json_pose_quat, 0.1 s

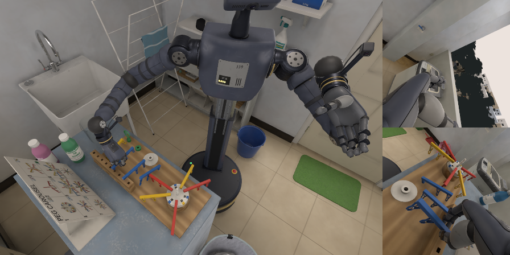R 423 -459 125, 4 -20 -98, 40 90 -16, 7, tips 15 36 124, 23 58 125, 7 57 125, -10 43 56, -22 42 51. L 515 246 657, 85 -52 4, -50 -80 33, 96, tips 15 12 123, 21 -106 124, 4 -106 125, -13 -107 122, -28 -104 102. Base. Camera 877 -25 1003, -64 -12 -76, -21 98 2
{"right": {"position": [0.423, -0.459, 0.125], "rotation": [0.039, 0.203, 0.974, -0.092], "gripper": 0.007, "thumb": [0.015, 0.036, 0.124], "index": [0.023, 0.058, 0.125], "middle": [0.007, 0.057, 0.125], "ring": [-0.010, 0.043, 0.056], "little": [-0.022, 0.042, 0.051]}, "left": {"position": [0.515, 0.246, 0.657], "rotation": [0.309, 0.690, -0.071, 0.650], "gripper": 0.096, "thumb": [0.015, 0.012, 0.123], "index": [0.021, -0.106, 0.124], "middle": [0.004, -0.106, 0.125], "ring": [-0.013, -0.107, 0.122], "little": [-0.028, -0.104, 0.102]}, "base": [0.000, 0.000, 0.000]}

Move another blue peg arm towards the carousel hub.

{"right": {"position": [0.424, -0.458, 0.120], "rotation": [0.043, 0.199, 0.975, -0.090], "gripper": 0.000, "thumb": [0.017, 0.057, 0.115], "index": [0.022, 0.048, 0.122], "middle": [0.006, 0.047, 0.120], "ring": [-0.010, 0.042, 0.056], "little": [-0.021, 0.042, 0.051]}, "left": {"position": [0.515, 0.247, 0.656]}}
